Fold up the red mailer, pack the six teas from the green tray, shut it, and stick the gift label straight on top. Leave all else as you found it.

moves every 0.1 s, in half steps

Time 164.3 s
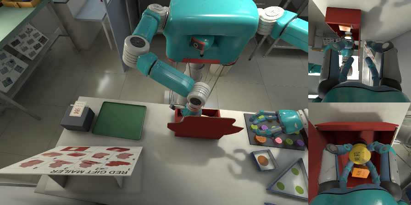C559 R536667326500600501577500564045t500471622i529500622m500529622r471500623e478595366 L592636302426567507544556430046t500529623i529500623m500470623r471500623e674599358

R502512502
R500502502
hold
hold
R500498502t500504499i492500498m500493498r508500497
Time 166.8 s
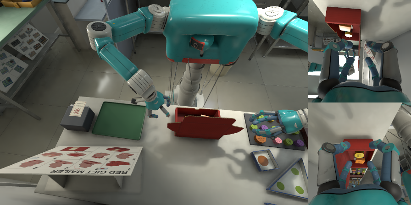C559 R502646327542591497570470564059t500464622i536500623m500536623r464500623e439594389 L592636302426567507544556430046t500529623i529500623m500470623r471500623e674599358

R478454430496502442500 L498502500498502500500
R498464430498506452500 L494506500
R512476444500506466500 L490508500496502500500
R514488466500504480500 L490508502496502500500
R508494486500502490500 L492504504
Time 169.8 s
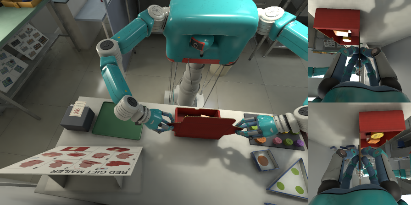C559 R510647309574567494555445563013t500489623i514500623m500515623r491500624e447608381 L581648303426567508542555427004t500508623i509500623m500491622r492500622e667605354

Rt500505500i495500500m500496500r503500499
Rt500505500i499500500m500496500r500500499 Lm500514492
Rt500505500m500495500r500500499
Rt500503499i495500498m500497499r506500498 Li484500490e496476498
Rt500506495i488500494m500491495r512500494 Le494460498
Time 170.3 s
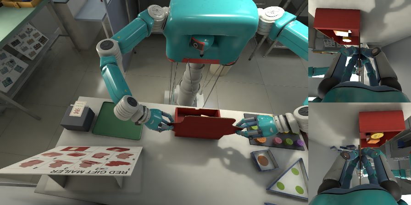C559 R510647309574567494555445563006t500492625i512500624m500512624r491500624e447608381 L581648303426567508542555427003t500508622i508500623m500492622r492500622e667603354

Rt500510493i483500491m500486491r518500490 Le488456496
Rt500512492i483500490m500484490r518500489e500502502 Le486456498
Rm500486491 Le482444498
Ri485500491m500487492e502492498 Le480454498
L500498502502500500500e480460500
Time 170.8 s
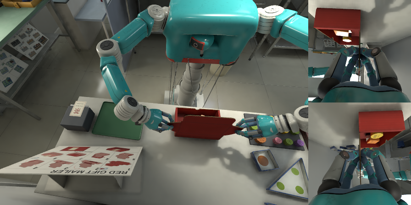C559 R510647309574567494554445564003t500493623i509500623m500510622r493500623e447607381 L581647303426567508542554427003t500508622i508500623m500492622r492500622e663592354

Le476462498
Li484501490m501514492r516501491e478466500
Li484501490m501514492r516501491e476466500
Li484501490m501514492r516501490e474464502
Li484501490m502514492r516501490e472466502
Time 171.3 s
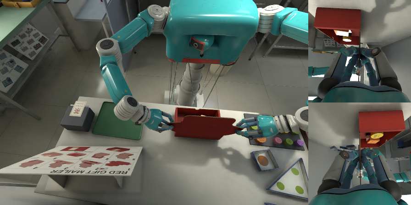C559 R510647309574567494555445564003t500493623i509500623m500510622r493500623e447607381 L581647303426567508541555427003t500508622i508500623m500491622r493500622e657582354

L502498502i484501490m502514492r516501490e470468502
Li484501490m502514492r516501490e470472502
Re502484496 Li484501490m502514492r516501490
Re504460496 Li484501490m502514492r516501490
Re506454496 Li484501490m502514492r516501490
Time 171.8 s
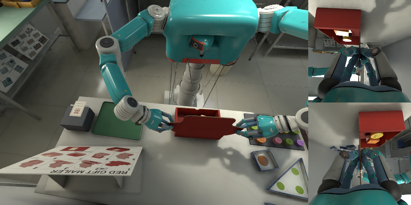C559 R510647309574567494555445563003t500493623i509500623m500510622r493500623e447603381 L581647303426567508541555427003t500508622i508500623m500491622r493500622e651577354

Ri486499492r518499489e508458496 Li484501490m502514492r516501490e500500500
Re510462496 Lt501490494i484501490m502514492r516501490e502502500
Re514460494 Lt501490494i484502490m502514492r516502490
Re514462496 Lt501490494i484502490m503514492r516502490
Ri486499492r518499489e518464492 Lt501490494i484502490m503514492r516502490
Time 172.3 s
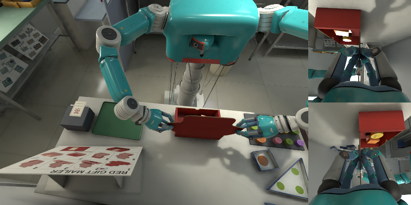C559 R510647309574567494555445564003t500493623i509500623m500510622r493500623e450592379 L581648303426567508541555427003t500508622i508500623m500491622r493500622e652577354

Ri486499492r518499489e518466494 Lt501490494i484502490m503514492r516502490
Ri486499492r518499489e520466494 Lt501490494i484502490m503514492r516502490
Ri486499492r518499489e524464494 Lt501490494i484502490m503514492r516502490
Ri486498492r518499489e526468492 Lt501490494i484502490m503513492r516502490
Ri486498492r518498489e526470494 Li484502491m503513493r516502490
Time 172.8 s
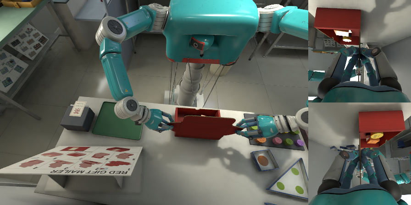C559 R511647309574567494555445564003t500493623i509500623m500510622r493500623e456583378 L581648303426567508541555427003t500508622i508500623m500491622r493500622e652577354

R498496502i486498492r518498489e528472492 Lt501490494i484502490m503513492r516502490
R498494504500506500500i486498492r518498488e514474500 L500496504498494500500t501490494i484502490m503513492r516502490
R500494510500514500500i486498492r518498488e496476510 L500496508498486500500t501490494i483502490m503513492r516502490
R502496518498524500500i486498492r518498488 L498496518498474500500t501490494i484502490m503513493r516502490
R506498524496536502500i486498492r518498488 L498496524496464500500t501490494i484502490m503513493r516502490
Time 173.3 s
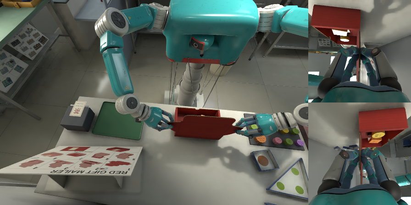C559 R510647311573567486561446558003t500493623i509500623m500510622r494500623e458575380 L580647304426567500549554432003t500508622i508500623m500491622r493500622e655574356

R510496528496544502500i486498492r518498489 L496498530496454500500t501491495i484502490m503513493r516502490
R514496528496548500500i486498492r518498489 L494498532496450500500t501491495i483502490m503513493r516502490
R518498528494552500500i486498492r518498489 L488498532496448500500t501490495i484502490m503513493r516502490
R524498528494554498500i487498492m500487493r518498488 L482500532494446500500t501490494i484502490m503513493r516502490
R528498528494556498500i487498492r518498488 L478502534494444500500t501490494i484502490m503512493r516502490
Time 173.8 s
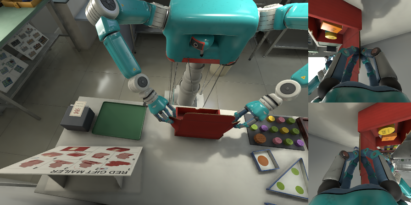C559 R513647317558566452581448527003t500493623i509500622m500509622r494500623e450567390 L579647311434565463575552459003t500508622i508500623m500492622r493500622e662567362

R532500524494554498500i487498492m500488493r518498488 L476502532494446502500t501490494i485502491m503512493r516502490
R534502522492552498500i486498492r518498488 L474504528492448504500t501490494i485502491m503512493r516502490
R534502520490548498500i486497492r518498488 L472504524492452504500t501490494i485502491m504512493r517502489
R534504518488542496500i486497492r519497488 L470506522490458506500t501490494i485502491m504512493r517502489
R534506516484536496500i486497492r519497488 L470508520486462506500t501490494i484502491m504512493r517502489
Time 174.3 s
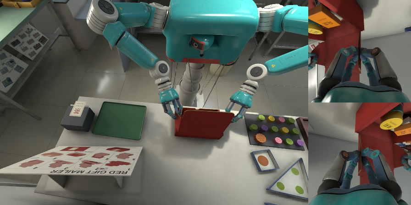C559 R518648322529560425584447490002t500493623i510500623m500509622r493500623e450573386 L575648316458560432585553494002t500507622i508500623m500492622r492500622e656574357

R532510516478526496500i486497492r519497488e532546454 L474512522480472506500t501490494i484502490m504512493r517502489e434540470
R528514518472516498500i485497492r519497487e532554456 L478516522472482506500t501491494i484502490m504512493r518502489e438546472
R524518520468508500500i485497491r520497487e526564460 L482520522468490506500t501491495i484502491m504512494r518502489e444556474
R520520518466502500500i485497491r520497487e522570466 L486522520466498504500t501491495i484502491m504512494r518502489
R518520516466498500500i485497491r520497487e518570472 L488522520468502502500t501491495i484502491m504512494r518502489
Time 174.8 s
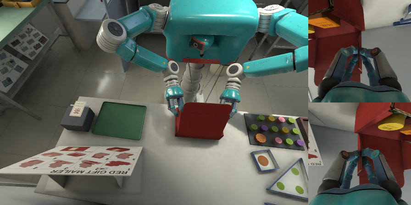C559 R521652326514538409582443488002t500494623i510500623m500509622r492500623e456587377 L573652321470537412582557496002t500507622i509500623m500492623r491500623e642586350

R516518514468494502500i485497491r520497487e520560476 L490520518470504502500t501491494i484502490m504512493r519502488
R514514512474492502500i485497491m500489493r520497487 L490516514476506502500t501491494i484502490m504511493r519502488
R514510508482494502500i485497491m500489494r520497487 L490512510482506500500t501491494i484502490m504511493r519502488
R512506506i485497492r520497487 L490508508490506500500t501491495i484502490m504511493r519502488
Ri485497492r521497487 Lt501492495i484502490m504511494r519502488
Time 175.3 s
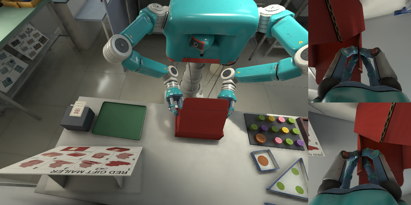C559 R521655328513520403582443500002t500494622i510500623m500509622r492500624e459598373 L573655324469519407581557485002t500507622i508500623m500492622r491500623e636596348

Ri485497492r521497487 Lt501492495i484502490m504511494r520502488
Ri485497492r521497487 Lt501492495i484502490m504511494r520502488
Ri485497491r521497486 Lt501492495i484502490m504511494r520502488
R512502502i485497491r521497486 Lt501492495i484503490m504511494r520502487
R516502502498494502500i485497491r521497486 L486504504t501492495i484503490m504511494r520503487
R518502502i485497491m499490494r521497486 L484504504t501492495i484503490m504511494r520503487
R522500502i485497491m499490494r521497486 L480502504t501492495i484503490m504511494r520503487
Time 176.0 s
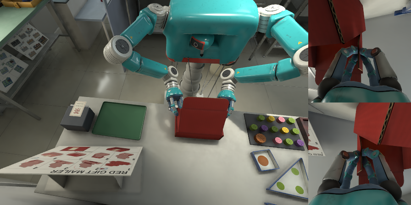C559 R521655329513519403582443500002t500494622i510500623m500509622r492500624e459599373 L573656324469519407581557485002t500507622i509500623m500492622r491500623e636596348

R524500502496494502500i485497491m499490494r522497486 L478504504496506498500t501492495i484503490m504511494r520503487
R524504502492492502500i485497491m499490494r522497486 L480506506492506498500t501492495i483503490m504511494r521503487
R522506504488492502500t500510494i483500490m500487492r519500489 L480508508490508498500m500515490r518500490
R522506504488492502500 L482508508488508498500
R520504504490490504500 L484506508490508498500
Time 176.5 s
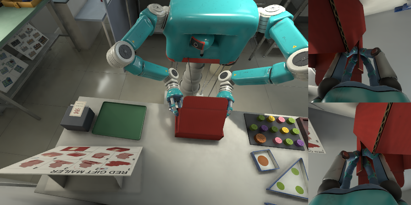C559 R522657329512512401583444503002t500494622i510500623m500509622r491500624e461604372 L573657325470511405581556481001t500507622i509500623m500492622r490500623e633601348

R516502504494490504500 L486504506494508498500
R512500504496492502500 L490502506
R510498502 L492500504498506496500
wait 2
Rt500509495i485500491m500488493r518500490
R510496502t500504498i493500496m500494497r508500496
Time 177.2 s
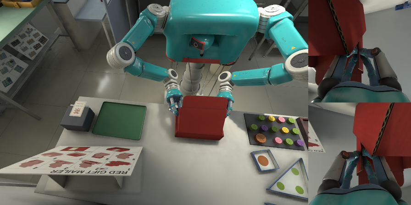C559 R522657329513509401582443506002t500494622i510500623m500509622r491500624e460605372 L573658325469509405580556479001t500507621i509500624m500492622r490500623e633602347

R508492504t500499500i501500500m500501500r499500500
R508488508t500498500i502500500m500502500r498500500
R504482514t500497500i503500500m500503500r497500500e504482498 L492502504
R502478522t500497500i503500500m500504500r496500500e500484500
R498478530t500489500i508500499m500511500r489500499
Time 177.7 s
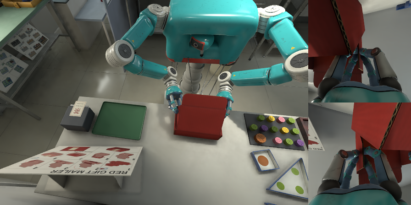C559 R522654332515510402583444507008t500491623i515500624m500512622r488500624e460602372 L572658325468509406580556479001t500507622i509500623m500492622r491500623e633602347

R494476538500498502500t500482500i517500498m500518501r480500499
R484472536506494508500t500475500i527500497m500525501r475500499
R478468528512488514500t500478500i528500495m500521501r479500500e484420518
R484476524516486514500t500486500i523500495m500513500e540374500 Lt500491495i483500489m500514492
R484488514516490514500r494500500e620344484
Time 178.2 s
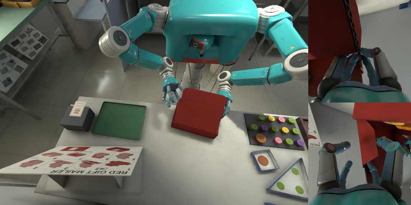C559 R519648340522517404585449510061t500463623i548500621m500537623r463500623e460587374 L571658326467509406580556477001t500507622i509500624m500493622r491500623e632602347

R476488500510496514500e630368492
R478488496i497500499e572430502
Ri490500503
Ri488500504
Ri489500504
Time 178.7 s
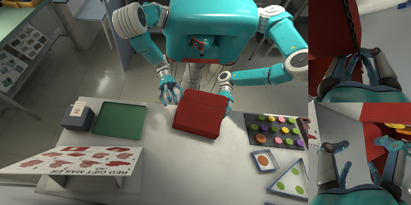C559 R516646340523522405588454510065t500461623i547500621m500539623r461500623e477569373 L572658325467509406580556478001t500507622i509500623m500493622r491500623e633602347

Lm501513492
hold
Ri498500500
hold
hold
R484498494508496510500e458484522 Lt500490494i483501489m501513492r517501490
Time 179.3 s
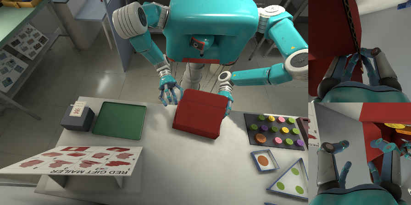C559 R516647340523524406588455510065t500461623i539500623m500539623r461500623e477569373 L572658325467509406580556478001t500507622i509500623m500493622r491500623e633602347

R468498488518492522500e420466548 Li483501489m501513492r517501490
R454498490532486536500e400446580 Li483501489m501513492r517501490
R452500496542482548500m500493500e414436592 Li483501489m501513492r517501490
R462506510548478554500m500486500e458436578 Li483501489m501513492r517501490
R476516524550478556500m500477499e508440548 Li483501489m502513492r517501490
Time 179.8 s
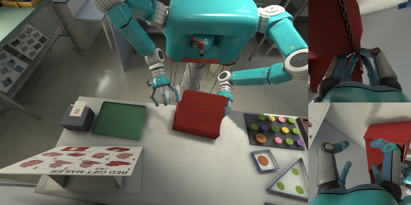C559 R506648340520562424598487515073t500461623i539500623m500547624r461500623e459556392 L572658325467509406580555478001t500507622i509500623m500493622r491500623e632602347

R500524546548478552500m500479499e560442514 Li483501490m502513492r517501490
R524532566544478550500m500495499e608446488 Li483501490m502513492r517501490
R540542578542480548500m500502500e628466470 Li483501490m502513492r517501490
R550548578538482544500e624496460 Li483501490m502513493r517501490
R570552564530486534500e614524448 Li483501490m502513493r517501490
